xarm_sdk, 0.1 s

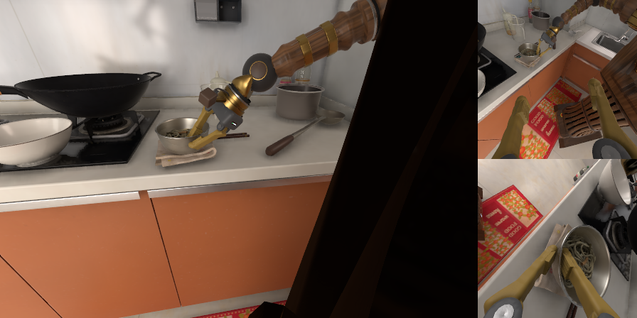R 467 -352 60, 55 44 -71, 84 -34 43, 2. L 460 44 283, -25 -81 -53, -92 3 39, 100. Camera 141 -74 255, 50 -71 -50, -81 -58 1
right.set_servo_cartesian([467.2, -352.4, 59.9, 148.9, -33.5, 86.1])
right.set_gripper_position(19)
left.set_servo_cartesian([460.4, 44.3, 282.9, 143.7, -48.8, -62.8])
left.set_gripper_position(850)

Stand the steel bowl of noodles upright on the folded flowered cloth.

right.set_servo_cartesian([467.8, -352.6, 59.7, 149.0, -33.5, 86.1])
right.set_gripper_position(189)
left.set_servo_cartesian([460.5, 44.2, 282.9, 143.8, -48.9, -62.8])
